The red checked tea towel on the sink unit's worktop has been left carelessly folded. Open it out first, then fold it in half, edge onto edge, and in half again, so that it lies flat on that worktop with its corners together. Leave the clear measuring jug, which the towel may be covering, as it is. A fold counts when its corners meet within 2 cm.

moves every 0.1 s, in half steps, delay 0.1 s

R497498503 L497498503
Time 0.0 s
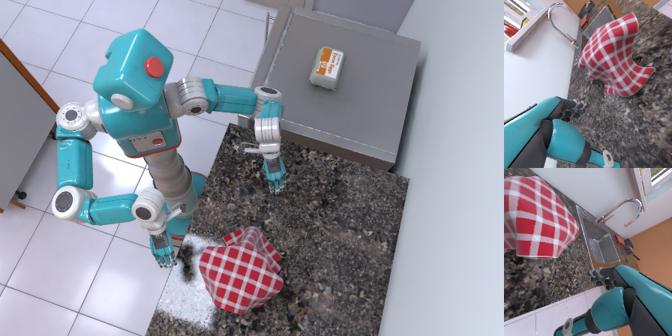C569 R457754291500600500528500404063t510492581i514569582m503570583r492570580l481569568e401736314 L520757339500600500472500596063t510508581i514431582m503430583r492430580l481431568e517755397

R495498503501500496500 L496500501500504498500
R493498504501500489500 L494502501497510497500
R491496504505500480500 L491504498494520493500
R489494507507502471500 L489506497491530490500
R486492510511502460500 L486510493490540486500
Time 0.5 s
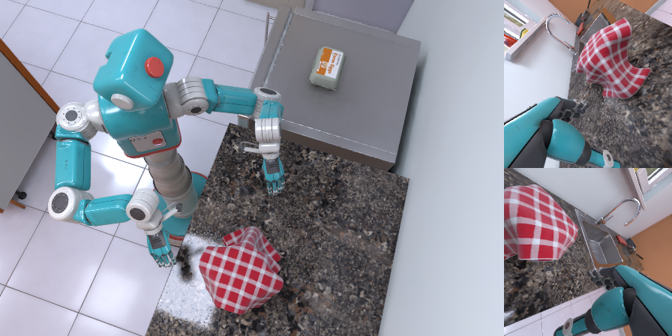C569 R456754291510599503528500404063t510492581i514569582m503570583r492570580l481569568e398737314 L519758338503600497482503598063t510508581i514431582m503430583r492430580l481431568e516756397

R484492512513502452500 L484514492487548483500
R483492513514502447500 L481514490485554481500
R483492513515502445500 L482514492485556479500
R484494512515502445500 L484514492485556479500
R484494512515502445500 L483516490486556479500
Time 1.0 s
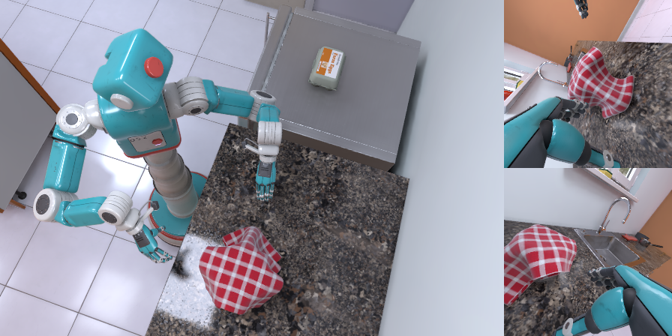C569 R454751294556581514525500403063t510492581i514569582m503570583r492570580l481569568e382748317 L516762334515597479533515593063t510508581i514431582m503430583r492430580l481431568e513763398

R484494512515502445500 L483516490486558479500
R484494512515502445500 L485516491485558481500
R485496514513502445500e468552537 L485516491485558481500
R485496514513502445500 L485518489485556479500
R487496514515502445500 L485520487485556479500
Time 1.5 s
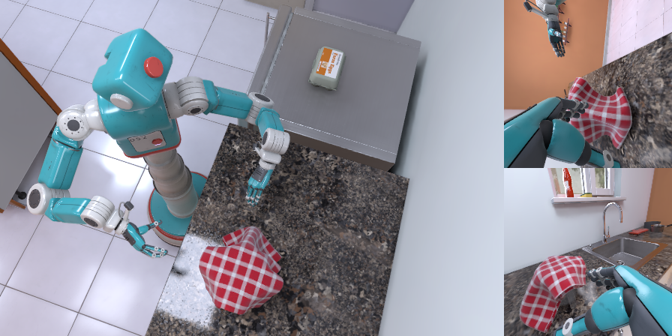C569 R451749298588542521524500403063t510492581i514569582m503570583r492570580l481569568e372760326 L512766331516590458577515562063t510508581i514431582m503430583r492430580l481431568e512765397

R489496513515502443500 L485522487485556479500
R491498515513502443500 L488526484485558479500
R494500516513502445500 L489532482485556481500
R498500515513504452500 L493538479485552483500
R499500513510504458500 L495544479486544485500
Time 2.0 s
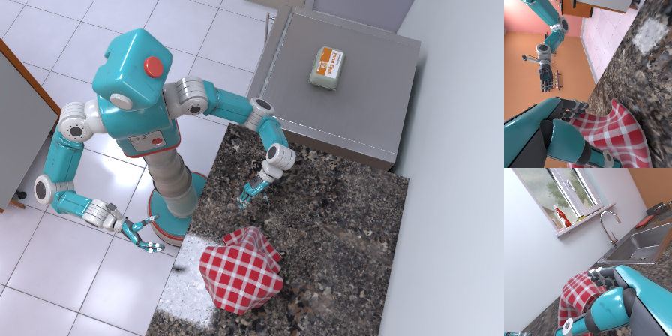C569 R450748301597494521521501402063t510492581i514569582m503570583r492570580l481569568e371773337 L509774325505581441599505515063t510508581i514431582m503430583r492430580l481431568e512765392

R500502510506504468500 L498538482489534488500
R500502508505502478500 L497528486492524492500
R498500507503500487500 L496516493495514497500
hold
hold
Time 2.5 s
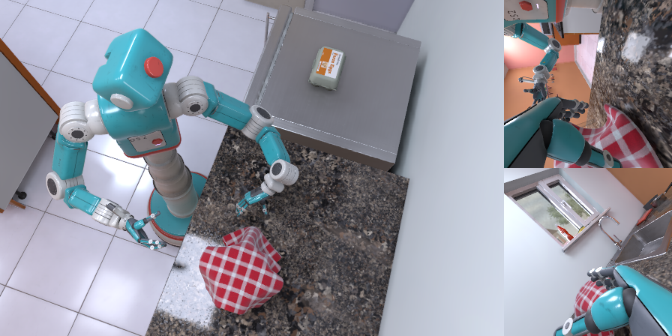C569 R450748302595475519520501402063t510492581i514569582m503570583r492570580l481569568e373777342 L509781321497577436600500496063t510508581i514431582m503430583r492430580l481431568e511767387

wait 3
R497498505 L497498503
L497496503
hold
L497498503
hold
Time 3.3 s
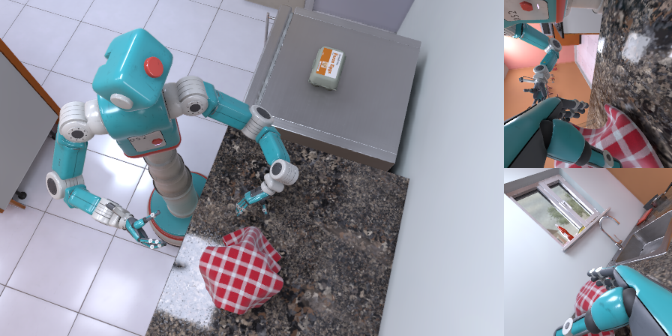C569 R450748302595475519520501402063t510492581i514569582m503570583r492570580l481569568e373777342 L509780322497577436600500496063t510508581i514431582m503430583r492430580l481431568e511767387

hold
L497506497500500498500
L497514488
L497524480
L496532474
L497536472
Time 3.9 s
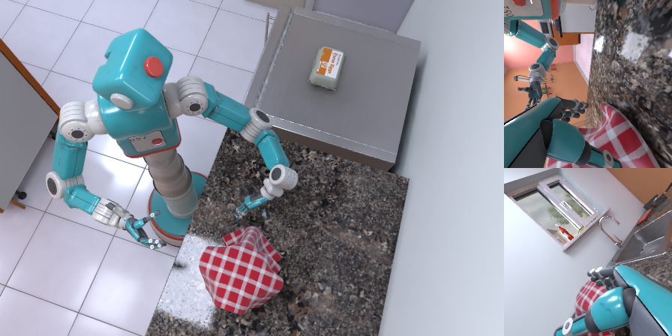C569 R450748302595475519520501402063t510492581i514569582m503570583r492570580l481569568e373777342 L509785318498577436600499496063t510508581i514431582m503430583r492430580l481431568e509768384

L497534472500502500500
L496528476
L496520484
L496510493
L498502499498500499500
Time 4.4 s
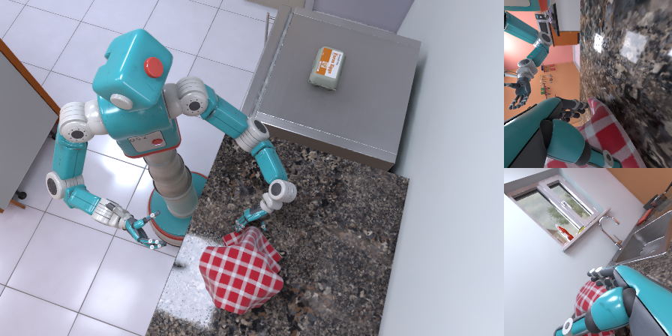C569 R450748302595475519520501402063t510492581i514569582m503570583r492570580l481569568e373777342 L509792312497577436600500495063t510508581i514431582m503430583r492430580l481431568e507769379

L497498503
hold
hold
Lt500495501i500505501m500505500r500505500l500503502
hold
Lt500494500i500506500m500505500r500505500l500504502
